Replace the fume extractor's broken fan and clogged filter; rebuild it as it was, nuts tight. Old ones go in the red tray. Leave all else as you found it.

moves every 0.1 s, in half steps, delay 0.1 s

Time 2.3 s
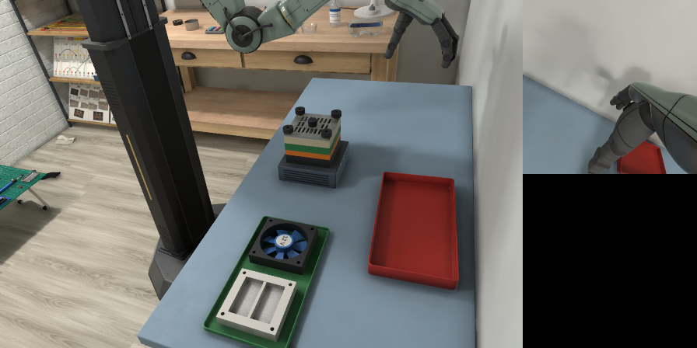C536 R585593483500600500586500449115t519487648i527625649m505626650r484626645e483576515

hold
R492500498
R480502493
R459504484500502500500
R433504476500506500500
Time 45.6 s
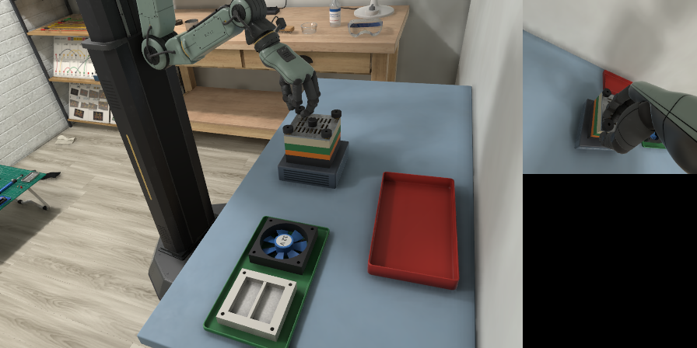C536 R512616477500600500566500425030t519532648i531580650m508581650r487548579e419589537

R503500501500562500500
R503500501501566502500
R502500499499570503500t501501501i499497500m500498500
R502500499499560503500t501504501i499494500m500495500
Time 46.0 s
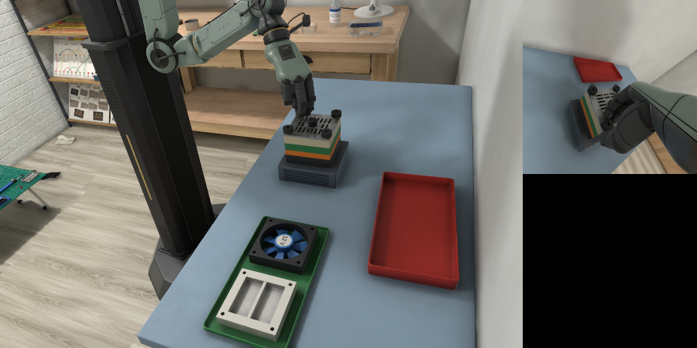C536 R512616477500600500523500403030t519532648i531580650m508581650r487548580e423590532

R503498501501546502500t500505500i500494500m500495500
R501498502501526502500t500506500i500495500m500495500
Rt500505499i500497499m500498499
Rt501511497i499494498m500495498r500500497
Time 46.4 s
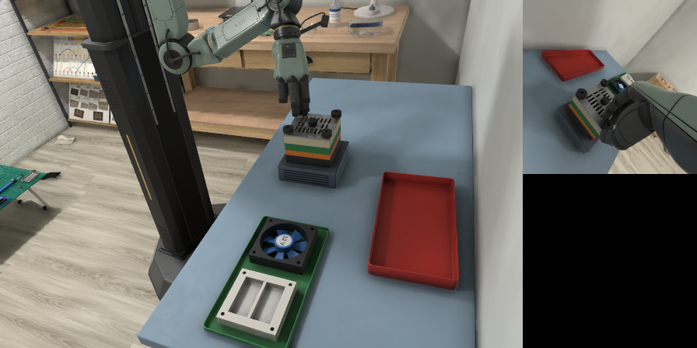C536 R512616476500600500494500400019t520537649i531575651m508576650r487548580e432590529

Rt502518494i498490497m499491496r500500496
R500500500500496500500t501513495i499493497m500494497
R500500500500482500500t500509497i499494498m500495498r500500497
R497500499500464500500m500496498r500500497
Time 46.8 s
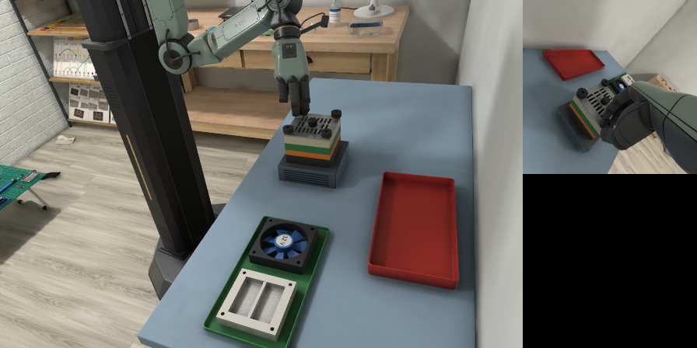C536 R512616477499600500497500400016t520539648i531574650m508575649r487548576e432590529

R497498499500444500500t501513497i499493498m500494498r500500497
R498500501500432500500t501516495i499491497m500493497r500501497
R498500501501432497500t501518494i498490497m500492497r500501497
R497500499501434497500t501519493m499491496r500501497
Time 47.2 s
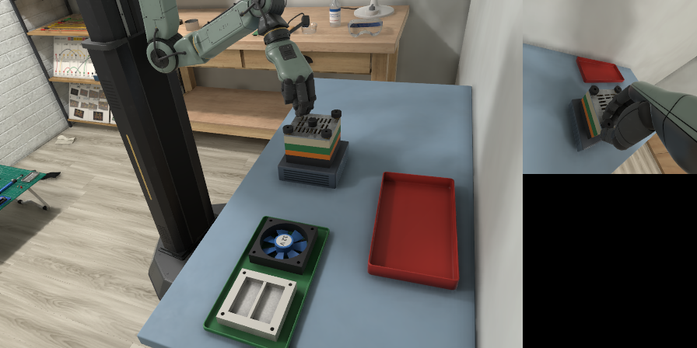C536 R512616477499600500539501408016t520540648i531574650m508575649r487549572e423590532

R500498500499438498500i498489496r500501497
R500498500499440498500
R499498498499442498500r500501498
R499498498500444500500t503520493m500490496r500502499
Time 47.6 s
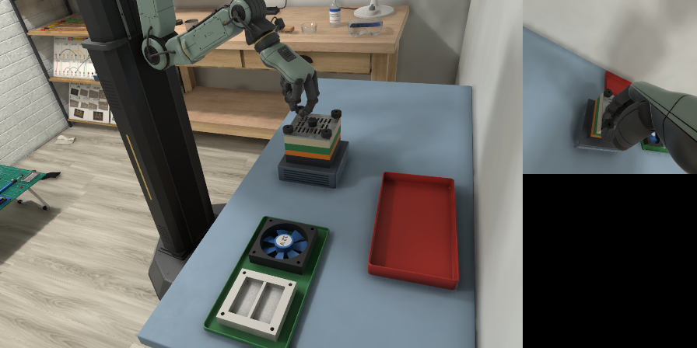C536 R512616476499600500577500436015t519540648i531573649m507575649r487550568e419589537

R500498500500442500500t503521493
R500498500502440499500i498488496m500490496
R500498500502438499500
R500498500500432500500
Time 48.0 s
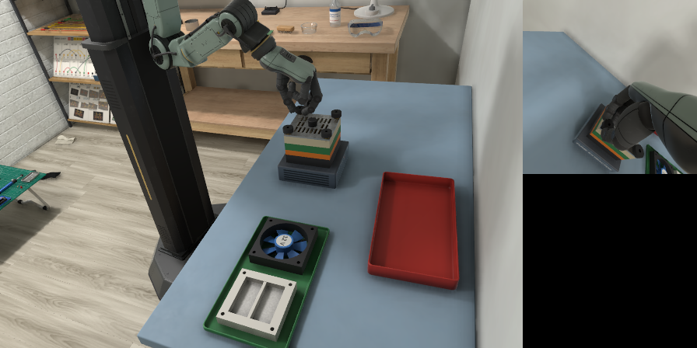C536 R511616476500600500597500476015t519540648i531573649m508574649r487552567e424589537

R500498500500426500500
R502498499501426502500t502513496i499494498m500494498
R502498499501436502500t500502500i500499500m500499500
R500498500503462501500t500500499i500501500m500501500
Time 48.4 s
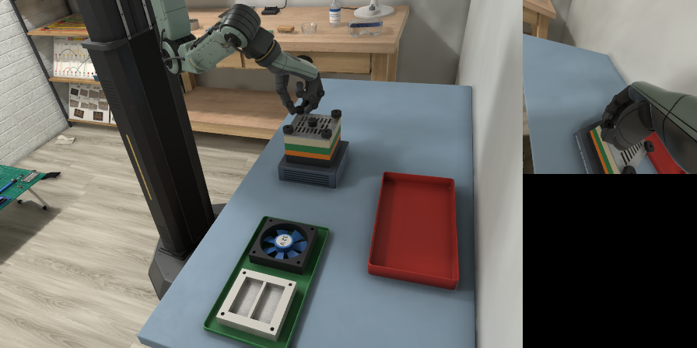C536 R512616476500600499596500530015t519539648i531573649m508574649r487552567e434590527

R500500500503504501500t500500499
R499500503500542500500i500501500m500501500
R499500503498566501500t499500500i500501500m500501500
R499500503498576501500t500498500i500504500m500503500
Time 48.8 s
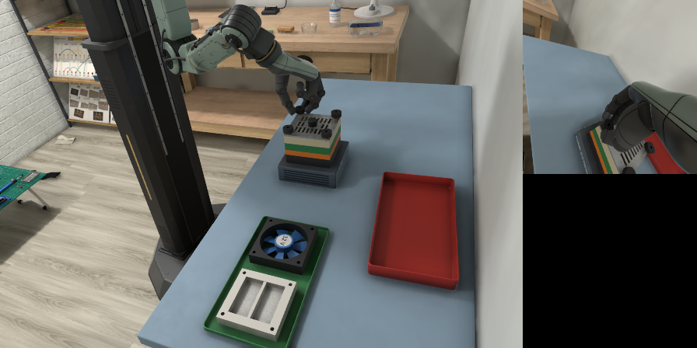C536 R512616476500600500598500519019t519537647i532575650m508576649r487552567e434590527

R501500502500574500500t501497501
R500500500499570498500t501498500
R500500500497564499500t500498500i500502500r500498504
R500500500497560499500t500498500i499502500m500501500r500497508
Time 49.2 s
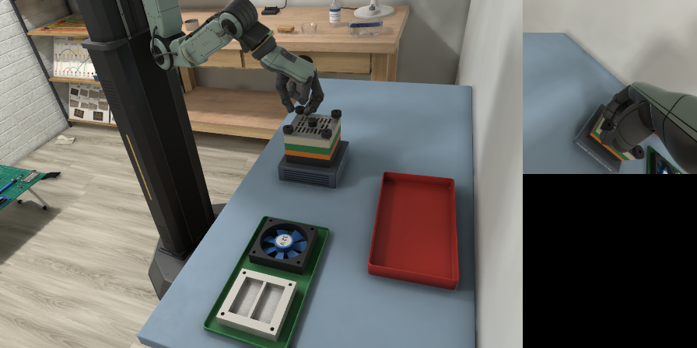C536 R512616476499600501594501466025t519534648i532578650m508579649r487552568e425589537

R500498500497558499500r500497508
R500498500497558499500m500501501r500499506
R500500500500558500500r500500504
R501502502500560500500r500500503
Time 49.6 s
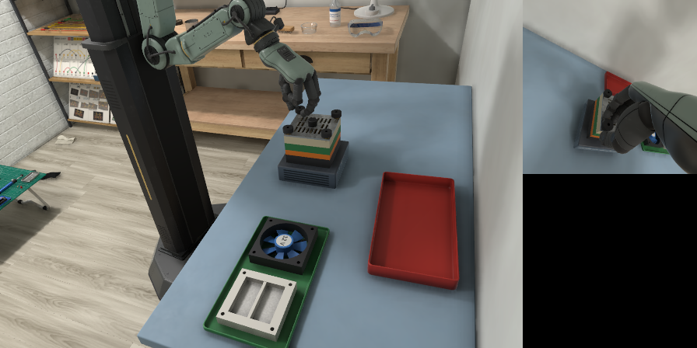C536 R511616476500600500570500428028t519533648i531580650m508580650r487549577e419589538

R501500502498562501500t501499501i500501501
R501500502498566501500t501502501i500498501m500496500
R502500499500570500500t500504500i500495500m500495500
R502500499501564502500t500505500i500493500m500494500
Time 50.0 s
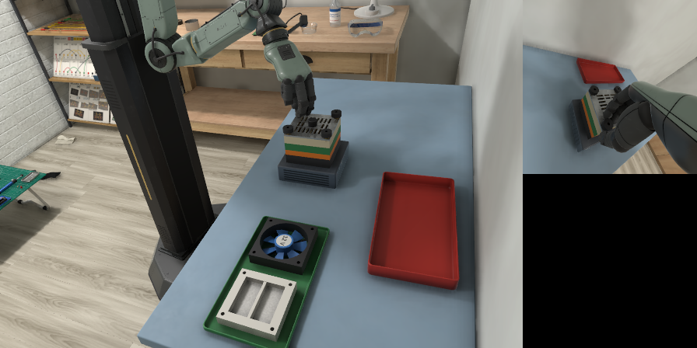C536 R512616477500600500527500404026t520533649i531579651m508578650r487549579e422589533

R503500501501552502500t500505500
R501500502501522502500t501508498i499495498m500496498r500500499
R500500500501484502500t502517494i499492496m500492495r500500496
R498500501501454502500t503519493i498491496m500491495
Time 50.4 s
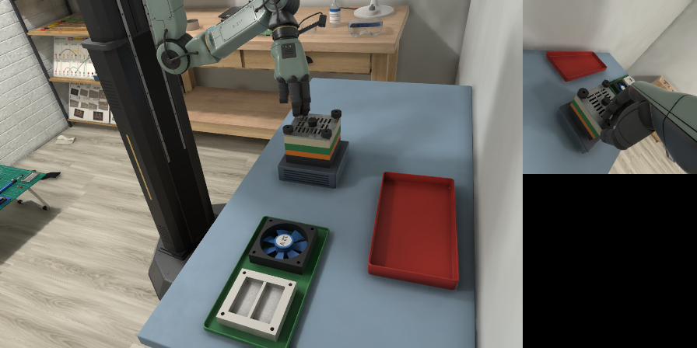C536 R512616477500600500501500400017t519538648i531575650m508574650r487549579e430590529

R498498501500436500500t502517495m500493497r500500496
R500498500500430500500t501521492i498488496m500491496r500500497
R500498500500434500500t501524491i498486496m499489495r500500497
R500498500499436498500r500501497
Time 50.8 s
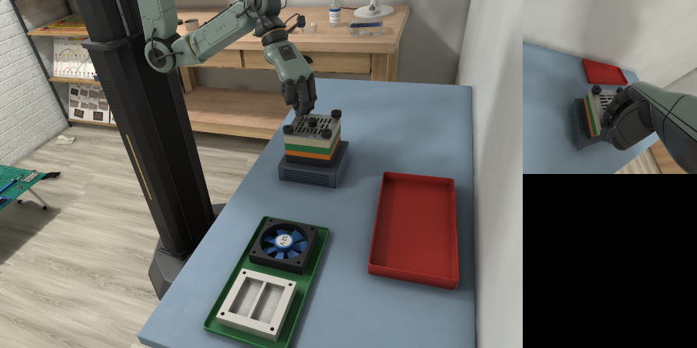C536 R512616477499600500546501411015t521540648i531575649m508573649r487549573e422589533

R500498500501438497500r500501497
R500498500501442497500t500522492i498487496m500490496r500501497
R500498500499444498500
R500498500500444500500t500520493i499489496m501492496r500501498
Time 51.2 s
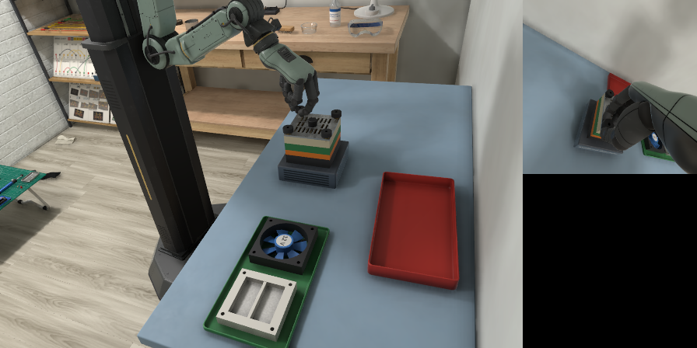C536 R511616476500600500581500441014t521540648i530574650m507572649r487550570e419589538

R500498500500440500500t500518494m501492497
R500498500500438500500t499517494i498490497m501493497r500502498
R500498500500434500500i498491497
R501498502500428500500t499516495
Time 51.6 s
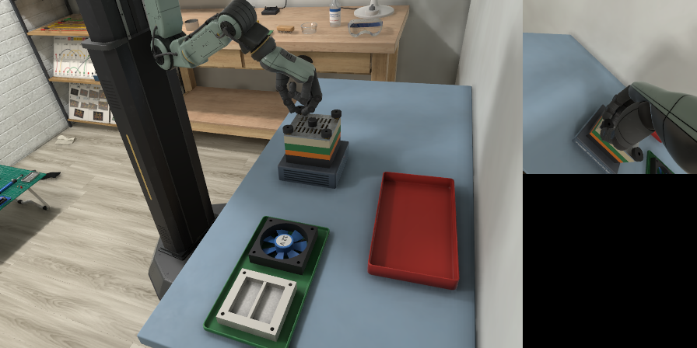C536 R511616476500600499599500483015t520540648i531574650m508573649r487552567e425589537

R500498500503424501500t500513496i499493498m500494498
R500498500503432501500t500505498i499498499m500498499
R500498500501448502500t501500500i500501500m500500499
R501498502501488502500m500501500
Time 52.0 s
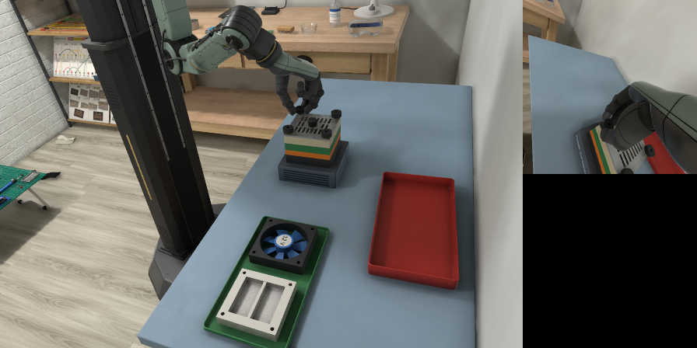C536 R512616476500600500594500535017t520538648i531575649m508574649r487552567e435590526

R499498503500530500500t500500499i500501500m500501500
R499500503500558500500t500500499m500501500
R499500503500574500500t500499500i500503500m500503500
R499500503500576500500t501498500m500503500
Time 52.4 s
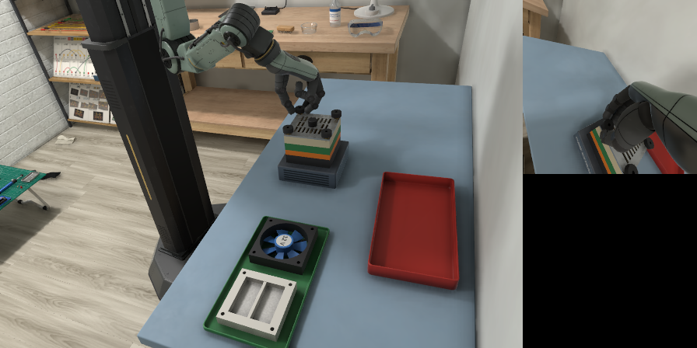C536 R512616476500600500599500511021t520536648i531576650m508576649r487552567e433590528

R500500500497572499500m500503500
R499500498497566499500
R500498500499562498500t500499500r500499503
R500498500499560498500t499499501i500501500r500498506
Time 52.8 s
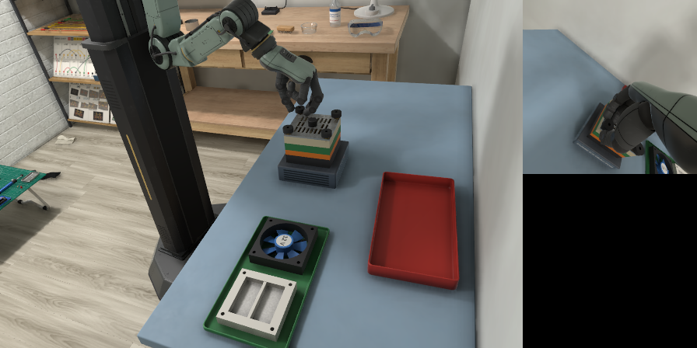C536 R511616476499600500591501460025t520534648i531579650m508579649r487552567e423589537

R500500500498558501500t499498501r500499506
R501500502498558501500m500501500r500499507
R501500502498560501500r500499506
R500500500498560501500r500498505
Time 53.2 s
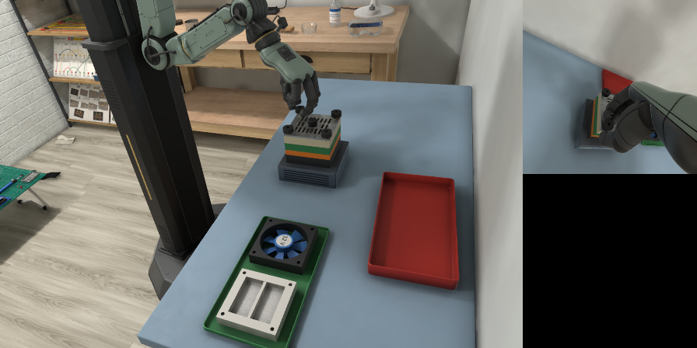C536 R512616477500600500564501424028t520533649i531580650m508580649r487550576e419589537

R502500499500562500500t500502500i500499500m500498500r500499503
R502500499500568500500t500505500i500496500m500496500
R503500501498568501500
R503500501499558503500t500504500i500496500m500496500
